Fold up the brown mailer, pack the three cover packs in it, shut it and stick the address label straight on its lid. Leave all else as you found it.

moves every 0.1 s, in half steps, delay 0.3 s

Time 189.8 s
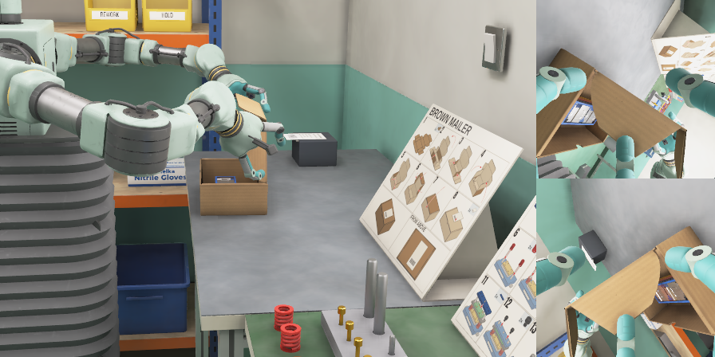C515 R499590639541555573417556504078t500455646i539522646m456526647e452560528 L491590729552555435581444518078t500545646i539478646m456474647e391551779

R488500541m501498500e524506537 L496498454m500502500
R494500540m501498500 L500498460m501502500
R496500532m501498500 L502498464m501502500
R499500520m500499500 L501498476m501501500
Rm500499500
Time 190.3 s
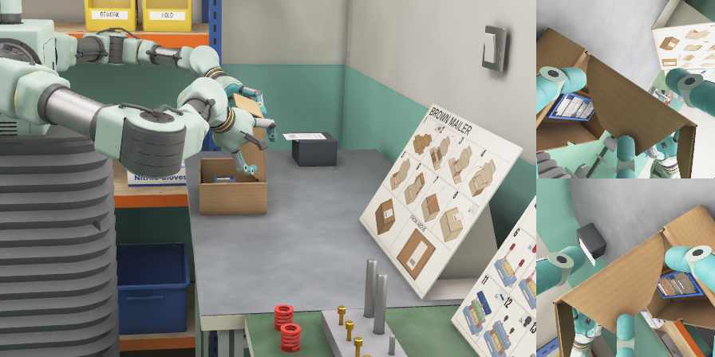C515 R495590649541555573417556504077t500455646i539522646m457525647e457562536 L489590719553555435581444518077t500545646i539478646m457475647e391551779

R498498502 Lm501500500
Rm501500500
hold
hold
hold
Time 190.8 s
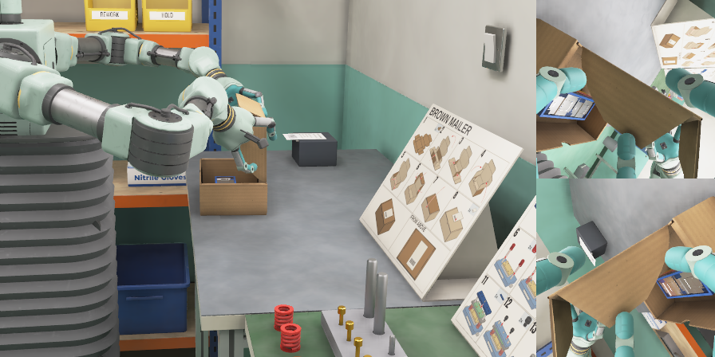C515 R495590652541554573417556504075t500455646i539522646m459522647e460563540 L490590716552555435581444518075t500545646i539478646m459477647e393551779

R498498496 Lm501500500
L500498496
hold
Rm500501501
hold
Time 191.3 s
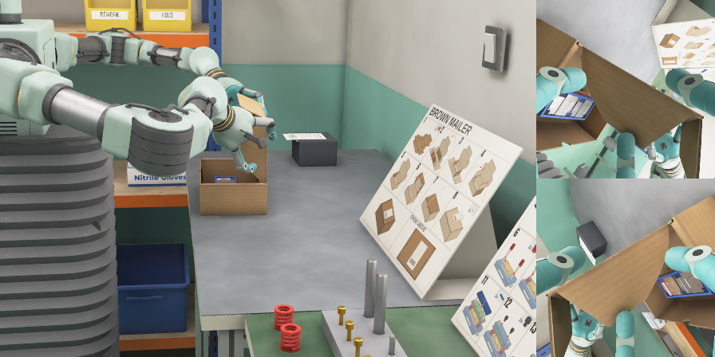C515 R495590652541555573417556504074t500455646i539522646m461522646e460563540 L490590716552555435581444518074t500545646i539478646m461477647e393551779

hold
R504492456t500507494i492495490m507496491 L496492540t500493493i492504490m507504490
R510482416t500511490i489494486m511493486 L496482580t500488489i489506486m510506486
R517454401498498502500t500512487i490494488m510494487e456446422 L499454598502502502500t500487488i490506488m510506488e486480505
R518430419494494506500t500509494i498499500m502499500 L504428578506506506500t500491496i497502500m503502500
R516422459481486515500t500508498i490494498m509494498 L506420538515514517500t500492498i490506498m510506498
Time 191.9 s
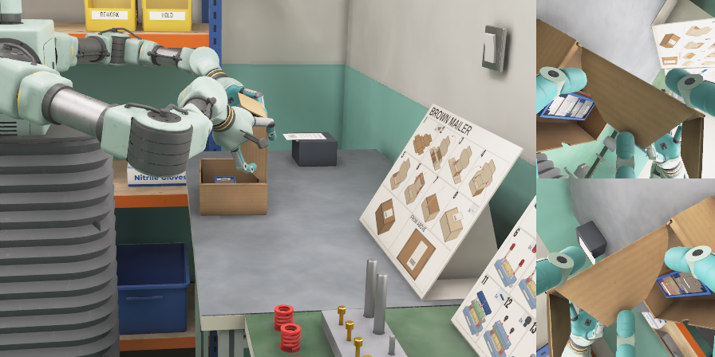C515 R496590648541555573417556504063t500459643i533519642m466520643e456561534 L490590720552555435581444518063t500541643i534481641m466480642e391551779

R508432496469478524500t500497502i499499498m501499498 L506432500526522529500t500506503i498501498m502501498
R499446526462472532500t500497498 L505448474532528538500t500504498i500500497m500500496
R494458538460470534500t500499497i501501498m499501497 L504458462536530540500t500501497i501499498m499499498
R490466544460470534500i502501500m499501499 L500464454536530540500i502499500m498499500
R488468545460470532500 L499468450536530540500i501499500
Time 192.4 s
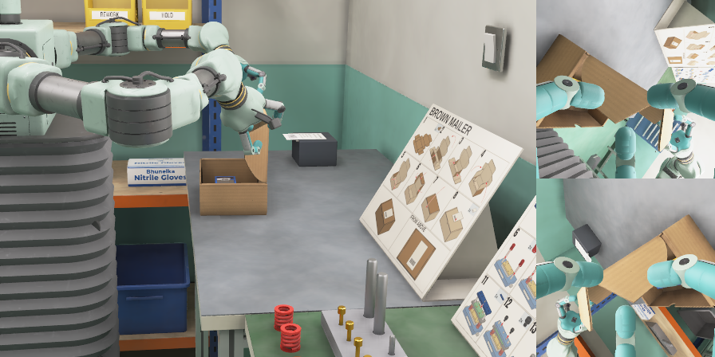C515 R499577637528567568412547490041t500469636i523513633m476514634e457542533 L490576731539567437588453504041t500532636i523487633m477486633e400540776

R487470547458470532500 L499472448536528540500
R489474548458472532500 L501474448536528540500
R493478550458472532500 L503478448536528540500
R497484550458474532500 L505482448536526538500
R504492546459478526500 L511490451536522534500
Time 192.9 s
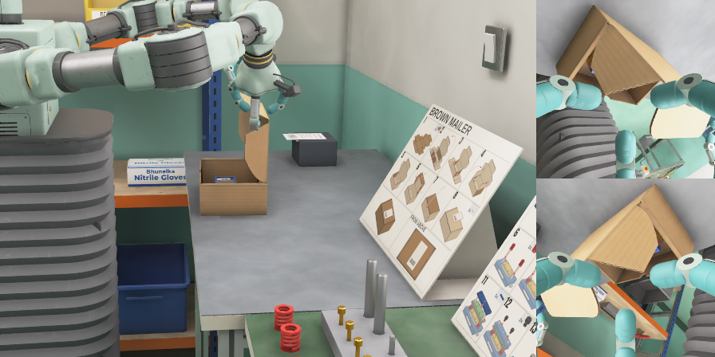C515 R497571645497587549410518461044t500470633i526515633m474515632e466529554 L490571723505587451595481476044t500530633i526485632m474485633e418526764

R508500542461482520500 L516500455537518528500
R510504537467486514500 L516504461531514520500
R505502524480492507500 L509502472519510511500
L501500486510504505500
hold
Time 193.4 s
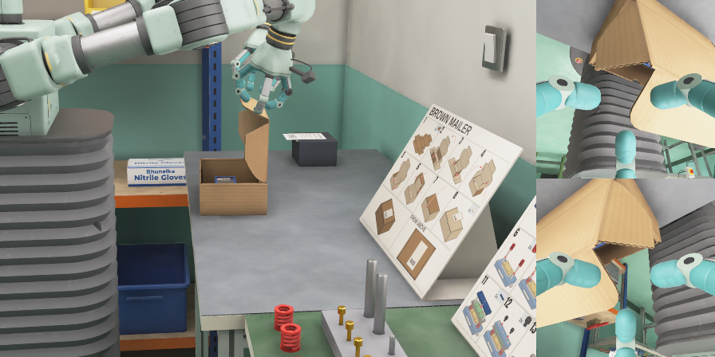C515 R497569656468594513420480444044t500470633i526515633m474515632e468517599 L492569712470594482589520458044t500530633i526485632m474485633e440514731

hold
R496498496500500500500 L496498498
hold
hold
hold
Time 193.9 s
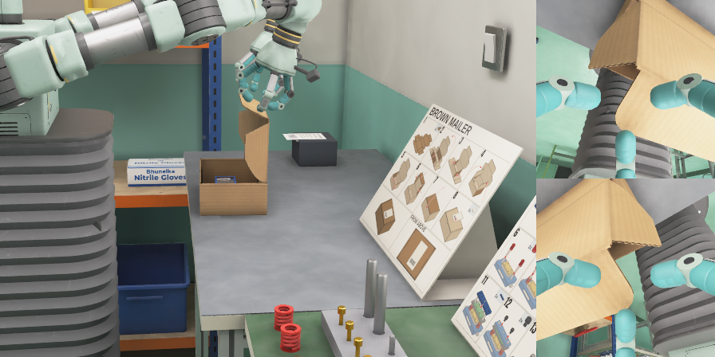C515 R497569658466594506421475444044t500470633i526515633m474515632e467517605 L493569710467594489587525457044t500530633i526485632m474485633e442514727

hold
hold
R494498496 L492498498
R492498496
L492498498
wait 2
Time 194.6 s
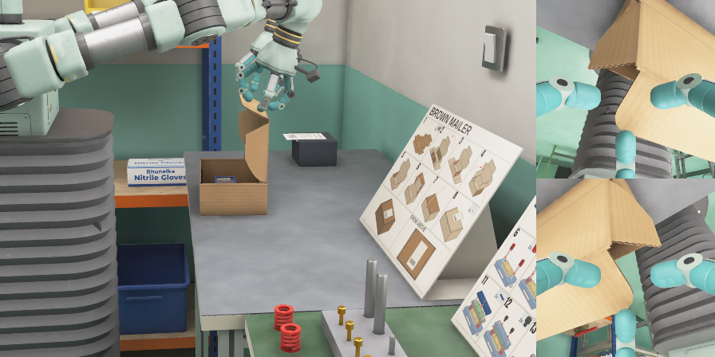C515 R497569658465594506421474444044t500470633i526515633m474515632e467517604 L493569710467594489587525457044t500530633i526485632m474485633e442514728

hold
R498526498 L496524498
R500550498500498502500 L498548498500498502500
R498558498 L498556500
R498548498 L498548500
R496536498 L496536500
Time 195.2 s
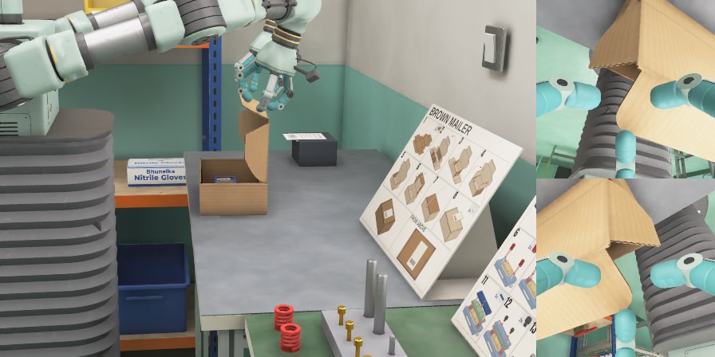C515 R497570658466594506421475444044t500470633i526515633m474515632e467518604 L493570710467594489587525457044t500530633i526485632m474485633e442514728

R494532498502502498500 L494530498498500500500
R492524500514506499500m499499501 L492524496486496495500
R490518501526510497500m499499501 L490518491474492493500
R490512503536512496500 L489512489464488490500m500501500
R488510505540514496500 L489508489462486490500
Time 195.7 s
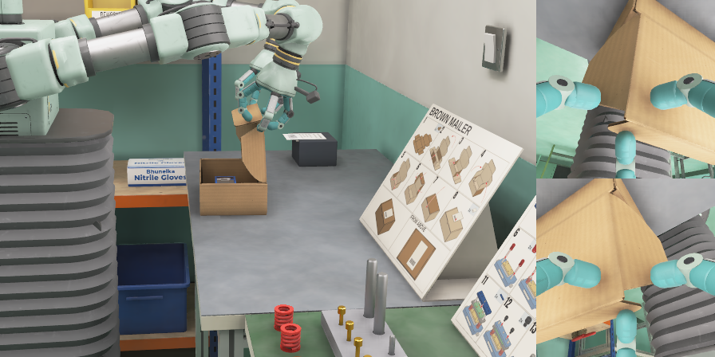C515 R497581658465593507422474443044t500470633i526515633m474516632e470525601 L493581710466593487587526457044t500530633i526485632m474484633e443522732

R488506507540514498500m500499501 L491506489460486490500
R489506509540514500500 L493504486460486492500
R491504512542512500500 L493504486460486492500
R489506509540512498500 L491506485464488492500
R478508505529508486500i499500500m501498500 L477508489477492481500
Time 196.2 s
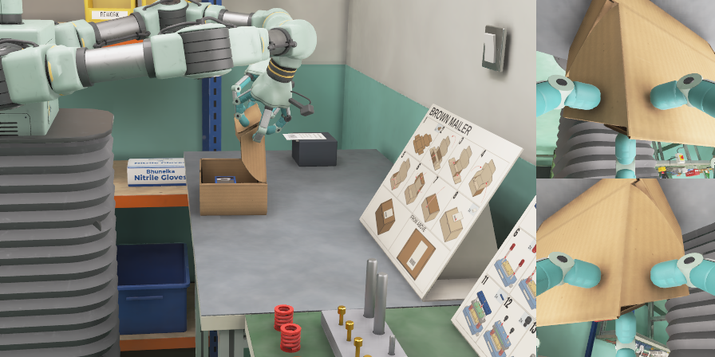C515 R495584660468589532417490446045t500470633i527515633m473516633e473532584 L491584708474589463591510460045t500530633i526485632m474485632e437528744

R462512502516504471500 L463512488490496467500
R448516499508502460500 L449516489498498458500
R444520497504500456500 L446520491502500456500
R452522497504500462500i498500500m502498500 L452520491502500462500i498501500
R462520498504498468500t500499500m502498499 L462520492502500468500
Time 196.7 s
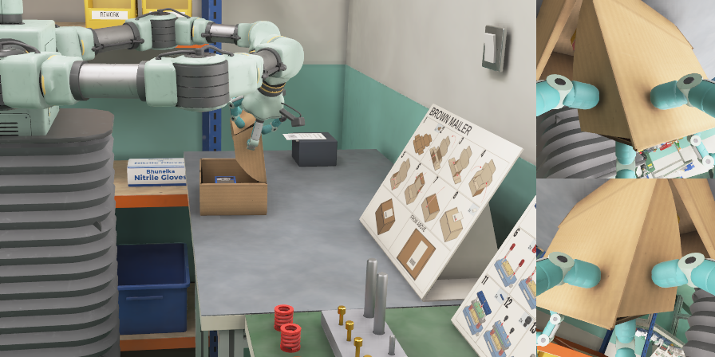C515 R492586663478580555413509451046t500470633i527515633m473515633e472542568 L489586705487581442594491467045t500530633i527484632m474485632e427537757

R468520498503500472500t500502499i494497497m506497497 L468520492502500472500i497501500m501501500
R470522496504500470500 L470522492504500470500i496501500
R466532496504500464500 L464532492504500464500
R460542494502500460500i495497498e498512492 L460540492506500460500e436524531
R464540496494502464500m504497498e505508516 L464540492512498465500t500501500m502501499
